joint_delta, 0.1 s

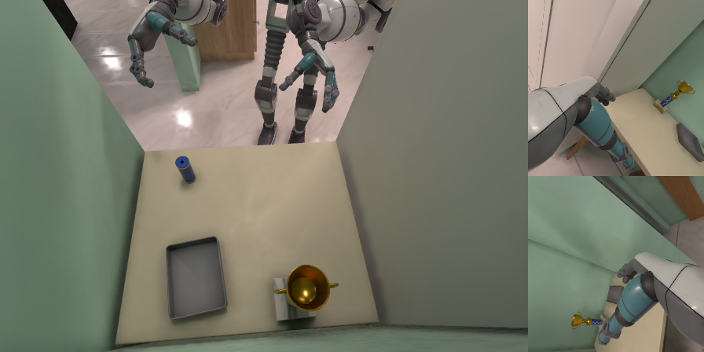R joints 13 17 11 142 30 -56 99, 595 -231 284, 65 75 -9, 69 -64 -32, 119, tips 21 -14 152, 29 130 154, 6 125 155. L joints 0 15 -39 140 119 78 -44, 447 99 108, 85 -25 -46, -24 -97 9, 119, tips 21 14 152, 30 -130 154, 6 -130 154. Torso joints 467. Base. Camera 1065 111 723, -46 -10 -88, -24 97 2

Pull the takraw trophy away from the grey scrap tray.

R500500500500500500500471t500500500i493500499m502435457 B500500500
